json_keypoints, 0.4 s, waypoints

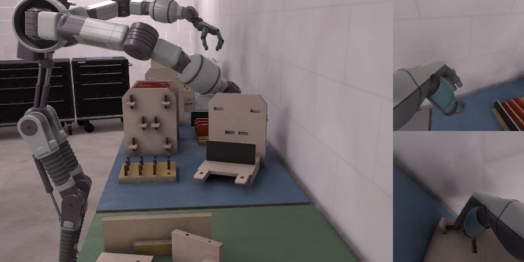R 895 -469 102, -14 -66 -74, 91 -38 16, 0, tips 5 54 150, 26 60 154, 9 55 83. L 809 358 416, 0 -47 -88, -100 2 -1, 42, tips 21 -27 153, 34 -89 154, 9 -89 154. Base. Camera 555 -2007 565, 6 96 -26, 100 -7 -1
{"right": {"points": [912.2, -389.6, 190.9, 885.9, -465.1, 100.8, 904.1, -472.6, 104.0], "thumb": [5.1, 54.4, 149.6], "index": [26.4, 60.4, 153.9], "middle": [8.7, 55.4, 83.1]}, "left": {"points": [809.3, 415.1, 521.4, 777.8, 359.1, 415.5, 839.7, 357.6, 415.9], "thumb": [20.9, -26.6, 153.3], "index": [33.8, -89.0, 154.4], "middle": [9.5, -88.8, 154.1]}, "base": [0.0, 0.0, 0.000]}

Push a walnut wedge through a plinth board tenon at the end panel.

{"right": {"points": [914.8, -399.4, 172.6, 888.0, -474.0, 81.9, 906.2, -481.5, 84.9], "thumb": [22.0, 66.8, 147.6], "index": [28.0, 46.6, 148.0], "middle": [8.7, 55.6, 79.7]}, "left": {"points": [812.3, 412.5, 521.5, 780.5, 356.7, 415.4, 842.7, 355.2, 415.8], "thumb": [21.1, -26.6, 153.3], "middle": [9.7, -88.6, 154.8]}}
